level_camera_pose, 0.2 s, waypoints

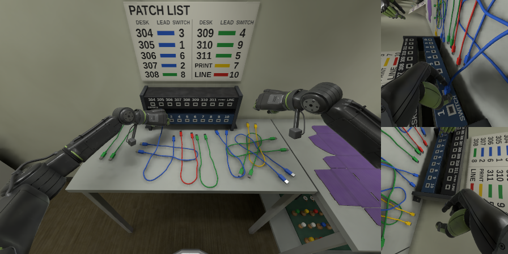R 302 339 485, 33 71 62, -88 0 47, 15, tips 15 25 125, 15 67 126, 6 43 74, -10 40 66, -22 39 60. L -141 468 558, 3 68 73, -100 3 2, 10, tips 15 -29 124, 15 -65 125, 7 -43 71, -10 -41 63, -22 -40 57. Base. Head 0 42. Camera 1350, 0 67 75, 100 0 0
R576585371533571562412500547015t500500500i500500500m500500500r500500500l500500500 L465617389503568573400503502010t500500500i500500500m500500500r500500500l500500500 B500500500 E500500

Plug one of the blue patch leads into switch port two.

Ri500501500m500500501r500500501 L465617387502565576400501502010t500500499i501501499m500500502r500500501l500500501
